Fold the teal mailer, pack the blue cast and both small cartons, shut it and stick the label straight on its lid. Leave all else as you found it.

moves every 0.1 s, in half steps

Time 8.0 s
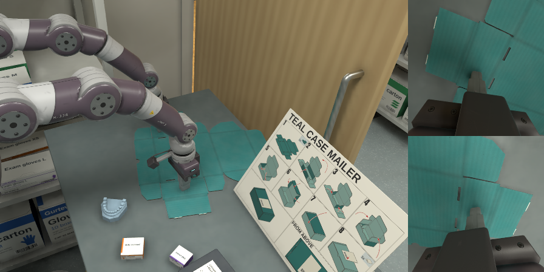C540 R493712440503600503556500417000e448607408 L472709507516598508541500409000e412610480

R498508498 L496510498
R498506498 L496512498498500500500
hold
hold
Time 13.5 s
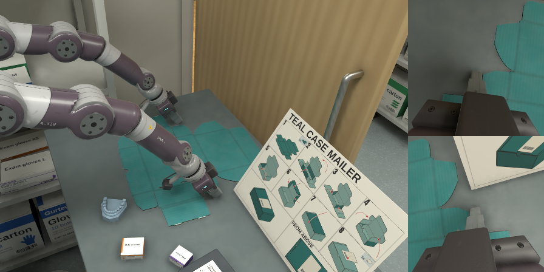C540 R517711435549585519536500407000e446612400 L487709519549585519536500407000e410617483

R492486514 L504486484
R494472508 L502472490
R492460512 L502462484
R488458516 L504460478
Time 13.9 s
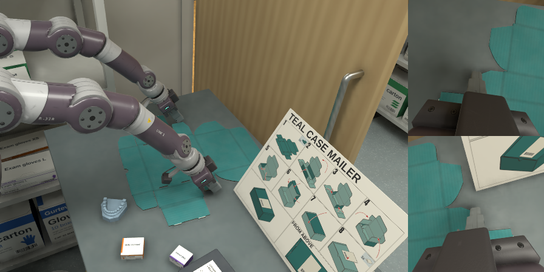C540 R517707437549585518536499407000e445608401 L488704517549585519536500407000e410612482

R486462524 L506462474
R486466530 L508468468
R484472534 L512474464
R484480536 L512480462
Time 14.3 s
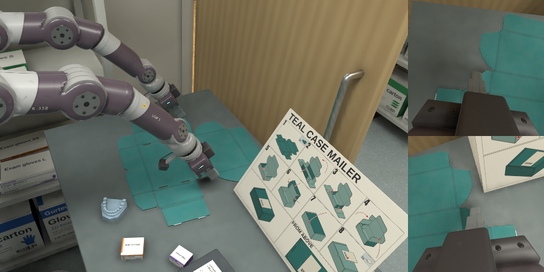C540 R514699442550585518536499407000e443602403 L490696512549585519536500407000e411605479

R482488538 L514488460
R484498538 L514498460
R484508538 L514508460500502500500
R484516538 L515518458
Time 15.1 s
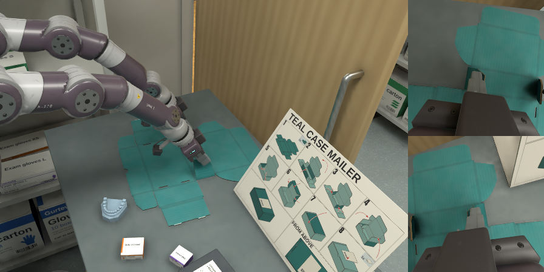C540 R508702458549585519536499407000e439609412 L496700496549585519536500407000e415608470

R490536516 L504536482
R494534510 L502534490
R496524504 L500522494
R498514502 L498512496
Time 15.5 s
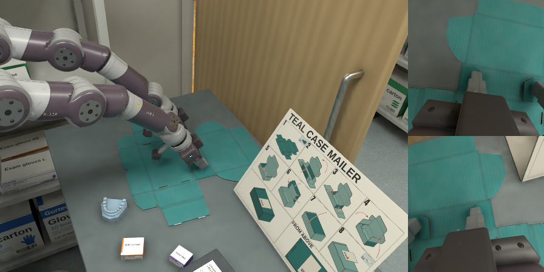C540 R507709461549585519536500407000e438616413 L497707493549585519536500407000e415615468

L496506496
R498498498 L496498498
R496458492 L490460502
R490416480500500502500 L480418508498500504500
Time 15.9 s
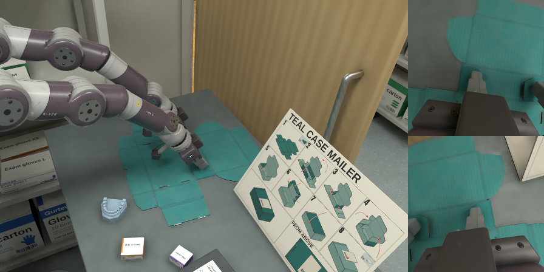C540 R507709461549585519536500407000e438613413 L497706493549585519536500407000e415612468

R467414456496500512500 L448412509494500514500
R443438429490500526500 L412434511490500524500
R429474417488500534500 L392472513488500534500
R421498413486500540500 L384498513486500540500
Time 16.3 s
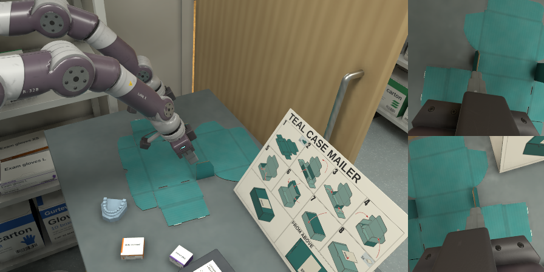C540 R499693450539591515536500407000e437592408 L484691496539591515536499407000e410592472

R417510407483500542500 L378508512483500542500
R417512407483500542500 L376508510483500542500
R421524409486500538500 L380520511486500538500
R429540413488500530500 L388538515490500530500
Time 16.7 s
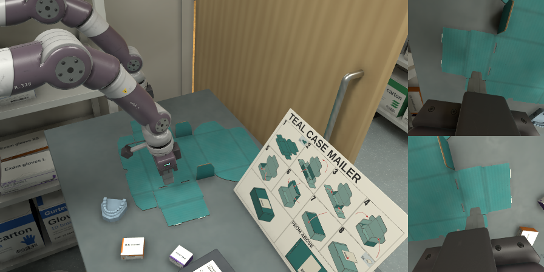C540 R480697429509600504536500407000e439585401 L455694499509600503535499406000e406587477

R445562425492500518500 L408562517494500518500
R461576440 L430576517
R480550468 L462550512500500504500
R492516488500502502500
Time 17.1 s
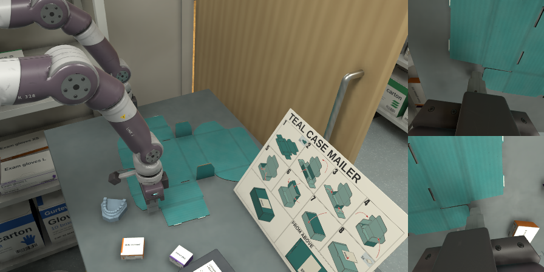C540 R472710417501600500536500407000e442591398 L441708503500600500535500406000e405594483

hold
R498496498500500500500
R498498498
hold
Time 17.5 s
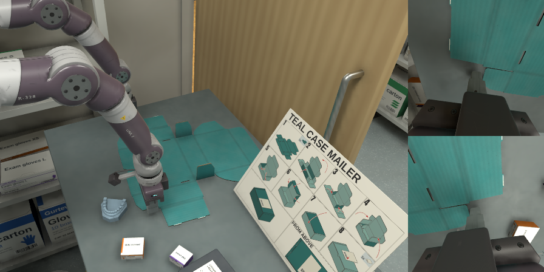C540 R472710416500600500536500407000e442591398 L441707503500600500535500406000e405594483

hold
hold
L498496498
hold
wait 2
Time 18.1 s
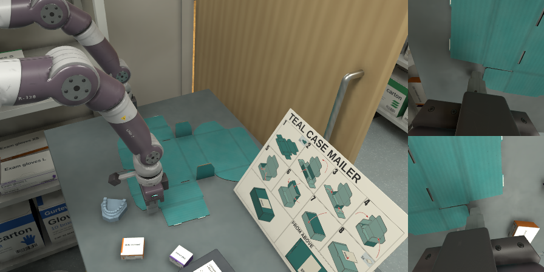C540 R472710416500600500536500407000e442591398 L441707503500600500535500407000e405594483

R498506500 L498508500
R498512498 L496518498500498498500
R496514500 L498518498
R496510504 L500512496
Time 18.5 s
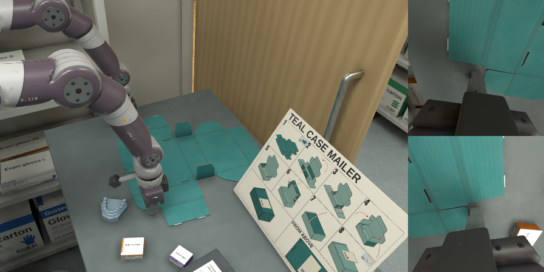C540 R471713416500600500536500407000e443593399 L440710503500600500536500407000e405596483

R494504510 L504504488
R492502516500500500500 L504500482
R492490516 L504488486
R494476512 L502474492
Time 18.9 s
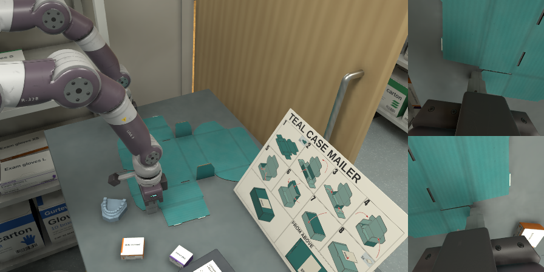C540 R471712418500600500536500407000e442593400 L441710500500600501536500407000e406596482

R494464514 L504464486
R490460518 L504462478
R488460526 L506462472
R486466532 L508466466
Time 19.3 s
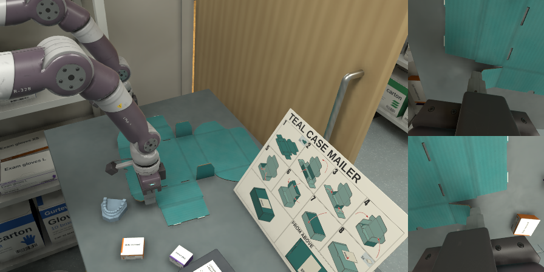C540 R469704421501600499536499407000e439586401 L443702498501600501536501407000e405589479

R484474536 L510474462
R484480540 L510484460
R484490540 L512492460
R486494538 L512498460
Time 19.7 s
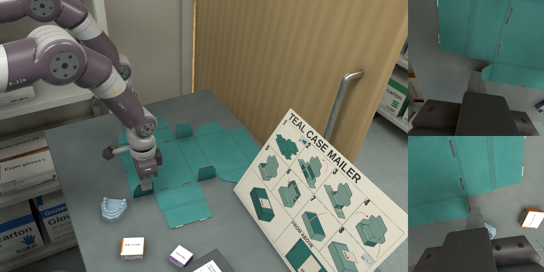C540 R467700429500600499536499407000e435584404 L445697490500600501536500407000e405585474

R484500536 L512500460
R482506538 L513506458
R484512538 L512514460
R484520536 L512520464
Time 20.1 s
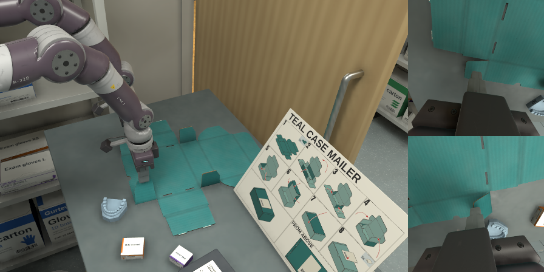C540 R463701437500600500536500407000e433586409 L448699482500600500536500407000e408586469

R488528532 L512528468
R490534526 L510534474
R492534516 L504534482
R494532508 L500530488
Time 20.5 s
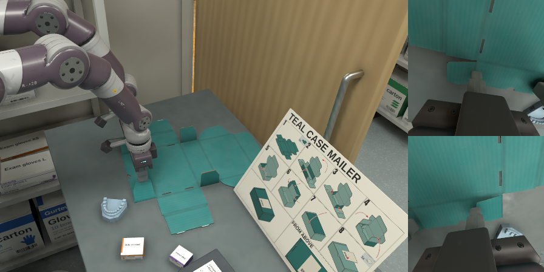C540 R461707442500600500536500407000e433593414 L451705477500600500536500407000e411592466

R496524504 L500522492
R496514502 L500512496
L500506500
R496506498 L500496502
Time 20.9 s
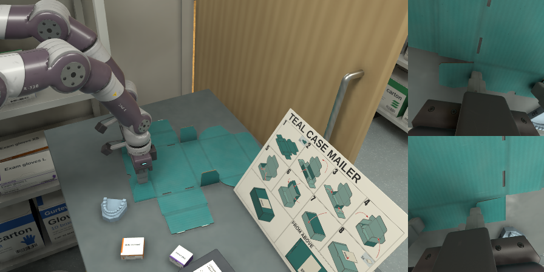C540 R461710443500600500536500407000e433595415 L451710475500600500536500407000e412596466

R498458494500498500500 L498468506
R498410490500492500516 L494438510500500500510
R496410494500470500500 L488424510502500494506
R492442502500448502529 L484428510504500488500
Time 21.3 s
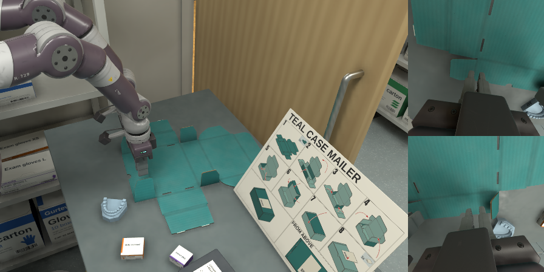C540 R461697443500600500545500411016e431584411 L450699477503600500536499407006e408586466

R492472510500436502500 L480452508506500476504
R492492514500432502516 L478478506508500468514
R492498514500434502500 L478492504510498464500
R492498512500440502516 L476496504512498466507
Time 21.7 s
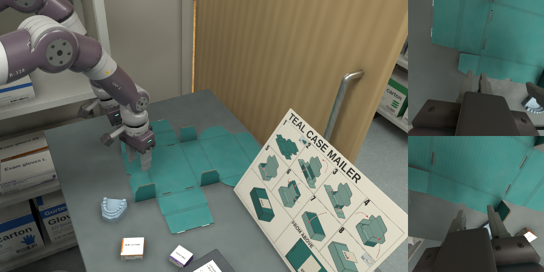C540 R460694445499600500582501443047e430583412 L446693479525597507536497407016e400575466

R492500512500438500500 L474498502512500464500
R492500512500434500515 L474500500512500462507
R492500514500432502500 L476498500512498462500
R492500514500432502516 L476498502514498462506
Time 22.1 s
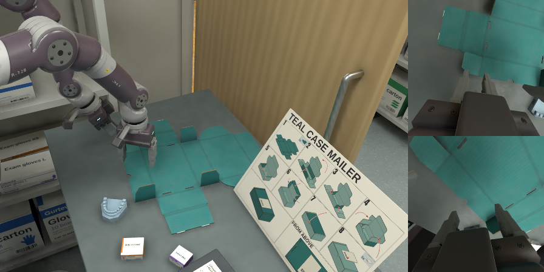C540 R458694448497600499599502489078e429584414 L440692480550585516536496407030e396576465

R492500514500430502500 L476506502514498462500
R492500514502432500500 L476516502512500466500
R494500508502454500500 L484514500508500476500
R496500502500480500500
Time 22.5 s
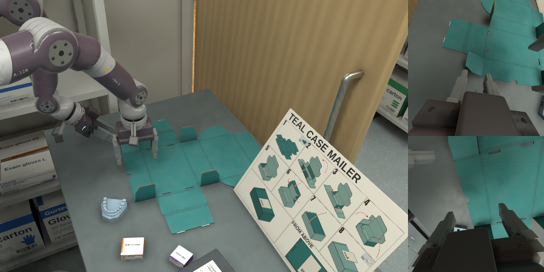C540 R457695451497600499595503532094e428585416 L436695480567571522536496407036e397586467

L498500498
hold
R498498498
hold
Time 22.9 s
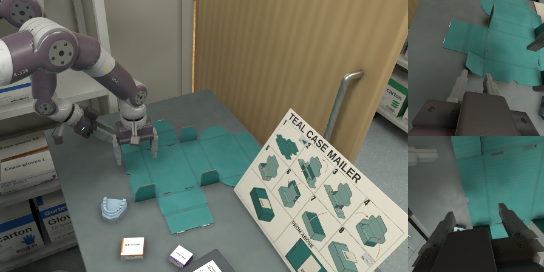C540 R457695451497600499593503536094e428585416 L436695480568569523536496407036e397586467

R502502492 L502502506498500508490
R510510476500502500500 L508508522492500530500
R518520462 L514514538487500550481
R525524456500502500500 L515512546485500560500
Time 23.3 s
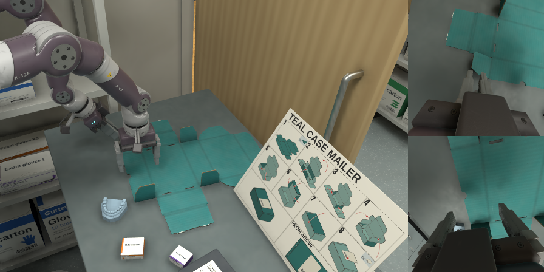C540 R459697447497600498593503535094e430586414 L438697485553582519537498407016e397582470

R522520460500502500500 L512508540485500554500
R510510476500502500500 L504500522492500532500
R500502492
hold
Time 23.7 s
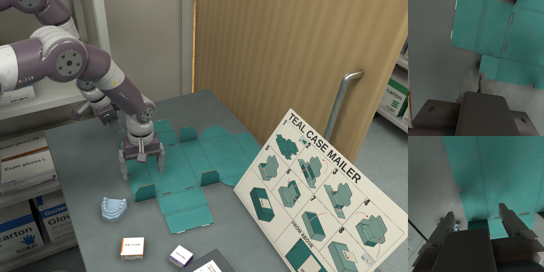C540 R462700442497600499594504534094e433587412 L439698490531594513537501407016e398579473

R498500496 L498500504500500504492
R506516488 L506506520490502524500
R514534478500502500500 L516512534481502542494
R510546484 L528534528481502542500
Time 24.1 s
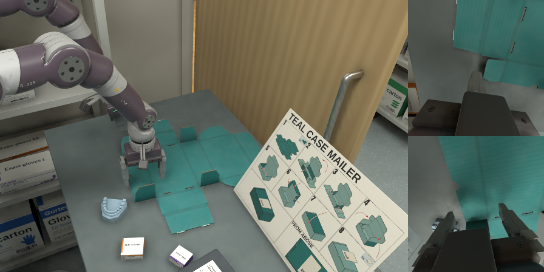C540 R464705439496600499594504534094e435590411 L442701495511599504535500406000e401583476

R504550494 L534552516488502532500
R500534498 L522538504494502518500
R496516496 L506512496
R496508496 L500496486
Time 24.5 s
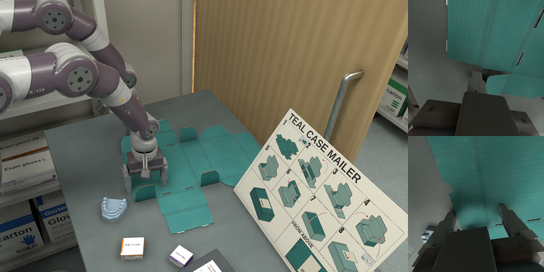C540 R464712439497600499594503534094e436596412 L446708496499600499534500406000e407595479

R494510496 L504490478
R496510496 L506482478
R496510496 L508476480
L508474476
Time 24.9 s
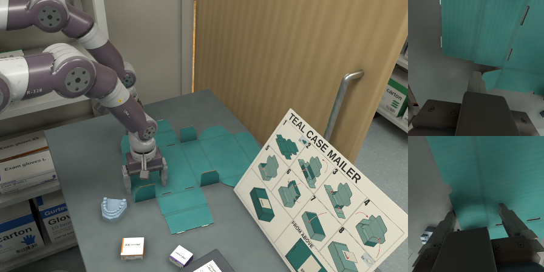C540 R464712439499600499594501534094e436597412 L447703492500600500534500406000e408592476

L510474472
L512480470
L512484468
L512488466
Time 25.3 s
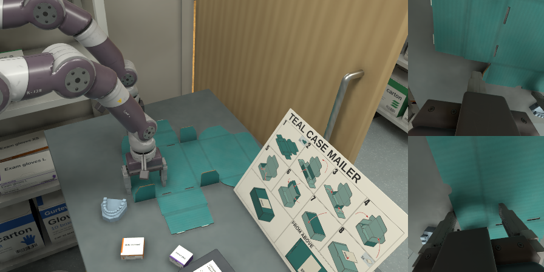C540 R464712439499600500594501534094e436597412 L449699486500600500534500406000e408588472

L512492464
L512494464
L512498462500500500500
L514506462
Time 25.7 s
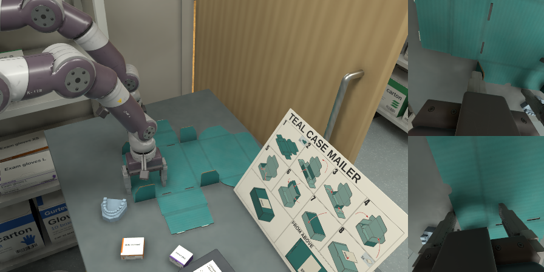C540 R464712439499600500594501534094e436597412 L452699477500600500534500406000e409588467

L514516464
L510528468
L508536474
L506536482
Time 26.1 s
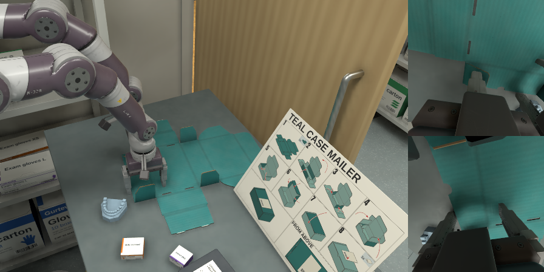C540 R464712439499600500594501534094e436597412 L455704472500600500534500406000e412593463

L502532488
L500524494
L500514498
hold
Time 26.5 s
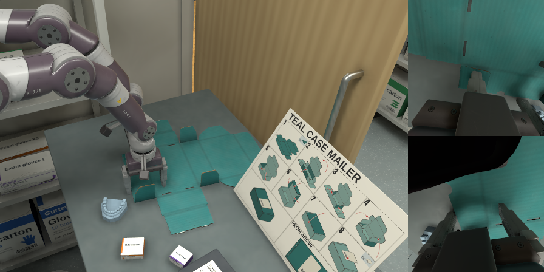C540 R464712439499600500594501534094e436597412 L455709470500600500534500406000e413597462

L500500500
L498460506
L492416514502500496510
L476414516504496480509
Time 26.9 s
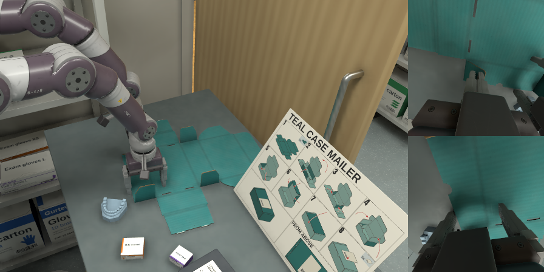C540 R464712439499600500594501534093e436597412 L455700472501600500534500406005e411589462

R494510498 L460436514508492464513
R486510500498494504500 L448466509511490452500
R480510504498488504500 L444488507513490444509
R474510508498486506500 L444498507513490442500
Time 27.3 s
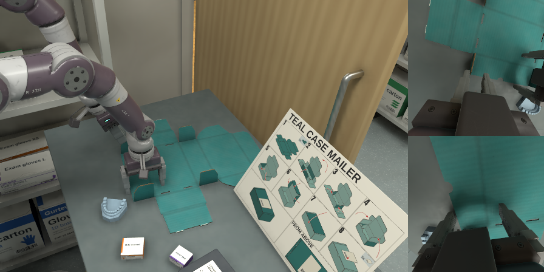C540 R463712440499600500592501538094e435596413 L443692474540591510540493409028e399574462

R472510508498486506500 L444500509513488442508
R478510504 L448510507511488446500
R488506500 L454520505511492454500
R492492498 L472516504506496472500
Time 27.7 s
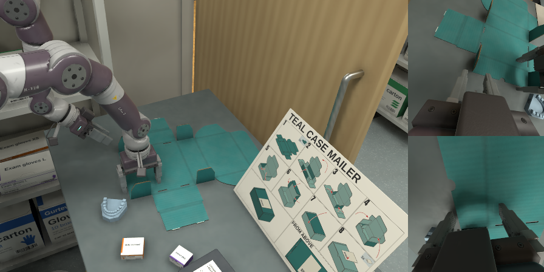C540 R460712441500600500591501542094e434596414 L433694476566573520543486411035e396584465

R490474502 L490506502502498488500
R480456524
R468452540 Le448500479
R476468530
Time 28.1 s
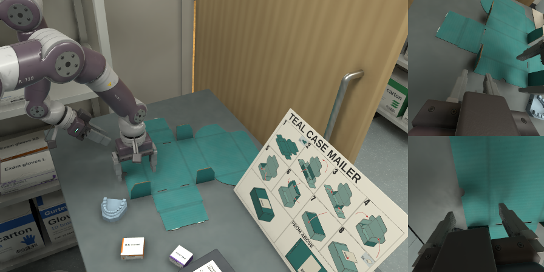C540 R456704447498600499590503543094e430590416 L432695476569569521543484411035e396587465

hold
hold
R500500498 L502500498
hold
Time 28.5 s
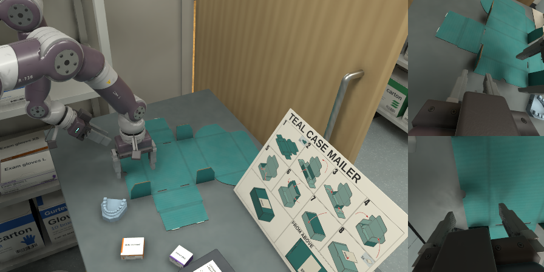C540 R456704447497600499590503543094e430590416 L432696476569569521543484411035e396587465

hold
Le446498479
L498498498
Le446498479
Le446498479
Le446498479
L498498498
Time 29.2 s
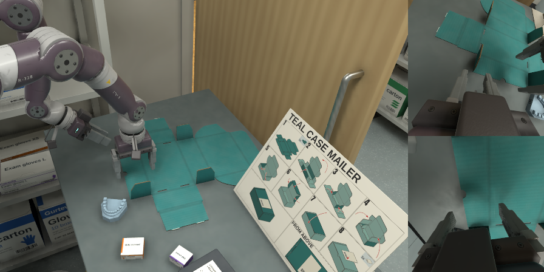C540 R456704447497600499590503543094e430590416 L432695476569569521543484411035e396587465

R500500500500502500500 L510506502504502500500
R502504500500508500500 L534520510510508504500
R504508500500512500500 L550528517512512506500
R506510502500512500500 L552530519512512506500
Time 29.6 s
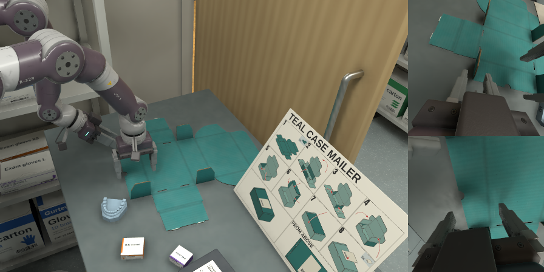C540 R457705448497600499593504537094e430591416 L440700479569569521537491408035e399590466

R504518502500510500500 L546528517510510504494
R500532500 L532524510
R498534498 L518518504502502500486
R500520498
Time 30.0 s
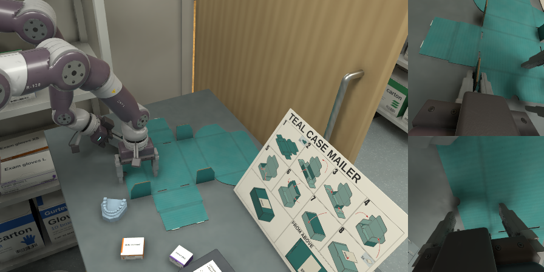C540 R457711448496600498594504534094e432596418 L447705481569570521534495406016e402596467

R498510498 L500500500500500500484
R498508498
R498508498 L502496500498500510500
L506490502492500530500
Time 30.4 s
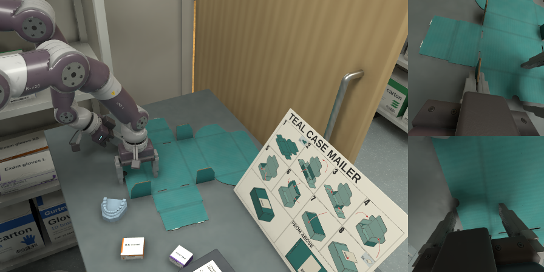C540 R457712448498600499594503534094e432598418 L447705481566572521534496406007e402595467

L510488504485500546500
L514488504483500554500
L514488504483500554500
L516488502483498550500
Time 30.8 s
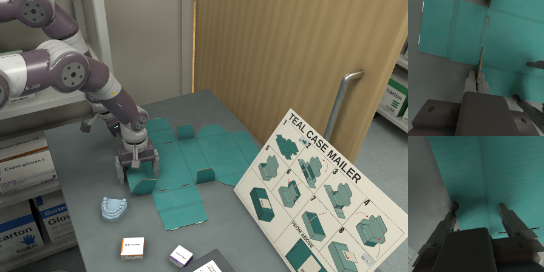C540 R458712448499600500594501533094e432597418 L449703482529595509535498406007e404586468

L518488504485498546500
L520490504488500540500
L522494504490500538500
L522496504487500542500
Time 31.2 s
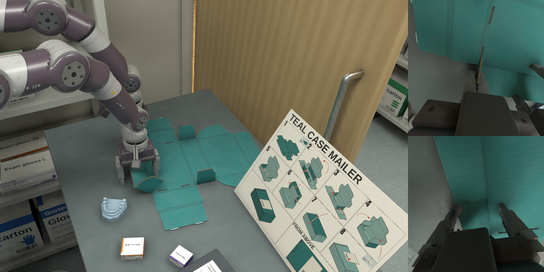C540 R458712448499600500594501534094e432597418 L453701483495600499533501406007e410591469

L518498504490500532500
L512500502496500512500
hold
L504502498
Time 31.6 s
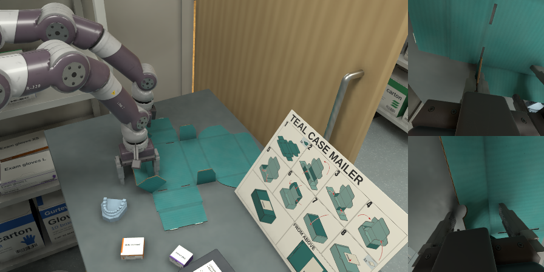C540 R458712448499600500594501534094e432597418 L454701484484599495532501405007e413599471

hold
R496506496498502504496
R504506498498506504500
R510506500500506504486
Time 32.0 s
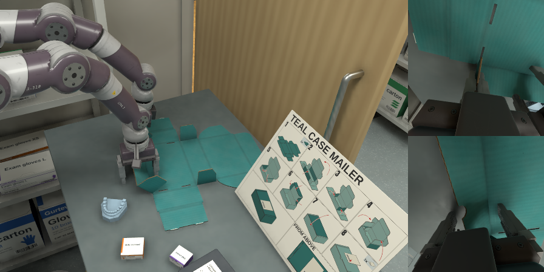C540 R459712449499600500595501531079e432598418 L454701484485599495533501405007e413599470

R514506500500504504500 L500502498500498500500
R506506498498502504487
R494506494
R486506492500500500479
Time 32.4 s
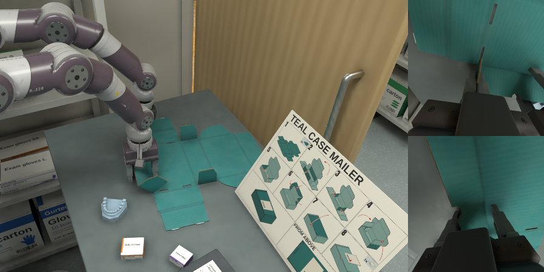C540 R460712449498600500595502530054e433599418 L455701484485599495533500406007e413599471

hold
hold
R494504496 L498502498
R494504496498500504495
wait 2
R498498498500500502492 L498502498500500500521
